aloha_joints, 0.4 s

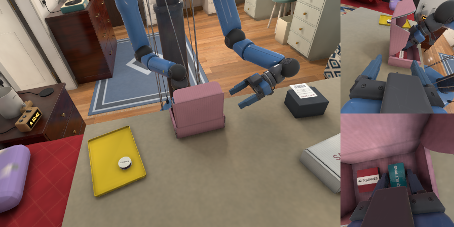R joints -27 4 96 -13 -71 24, 539 -33 38, 52 4 -85, 7 -100 0, 54. L joints 19 24 71 66 -106 -91, 564 178 142, 6 -91 -42, -100 -7 2, 82. Torso joints 617. Base. Camera 1227 -103 716, -75 0 -66, 12 98 -14
[0.336, 0.411, 1.238, 1.144, -1.850, -1.596, 0.87, -0.473, 0.076, 1.675, -0.221, -1.242, 0.424, 0.57, 0.617, 0.000, 0.000, 0.000]

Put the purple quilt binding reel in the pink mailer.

[0.336, 0.410, 1.240, 1.144, -1.850, -1.595, 0.87, -0.477, 0.041, 1.884, -0.213, -1.411, 0.390, 0.57, 0.617, 0.000, 0.000, 0.000]
